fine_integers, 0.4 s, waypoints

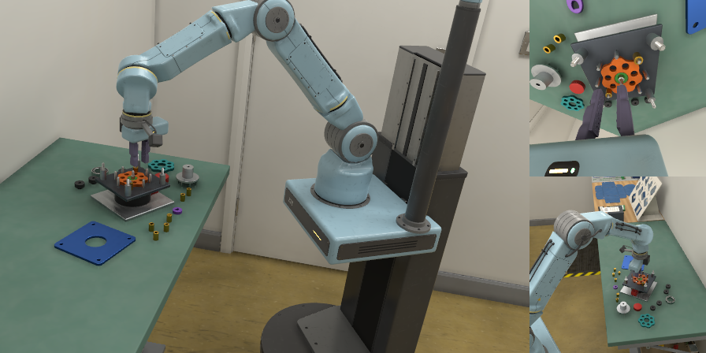R 627 27 108, 0 0 -100, 87 49 0, 20. Base. Camera 825 1254 692, -35 -83 -44, -93 34 11
62695,2653,10839,15846,27092,16,2002,0,0,0

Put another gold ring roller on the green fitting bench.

62858,-881,11114,15983,27007,-16,2002,-22,10,-2
